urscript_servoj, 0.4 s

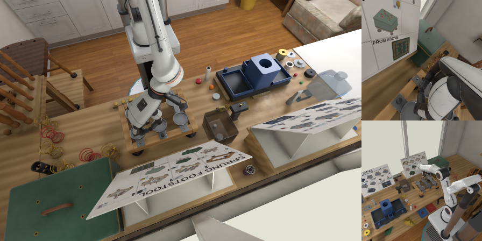R joints 1 30 91 -61 67 80, 693 -130 146, -2 1 -100, 24 -97 -2, 3, tips 24 49 154, 26 81 157, 10 63 92, -15 60 81, -31 59 74. Torso joints 515. Base. Camera 1023 -87 798, -44 13 -89, 33 94 -2
servoj([0.0167, 0.5285, 1.5922, -1.0670, 1.1653, 1.3984])
rq_move(250)
set_thumb([0.024, 0.049, 0.154])
set_index([0.026, 0.081, 0.157])
set_middle([0.010, 0.063, 0.092])
set_ring([-0.015, 0.060, 0.081])
set_little([-0.031, 0.059, 0.074])
set_torso([0.515])
set_base([0.000, 0.000, 0.0000])

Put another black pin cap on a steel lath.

servoj([0.0941, 0.7150, 1.3698, -1.0942, 1.3106, 1.4409])
rq_move(255)
set_thumb([0.024, 0.052, 0.153])
set_index([0.026, 0.078, 0.155])
set_middle([0.010, 0.064, 0.092])
set_little([-0.030, 0.059, 0.074])
set_base([0.000, 0.000, -0.0001])
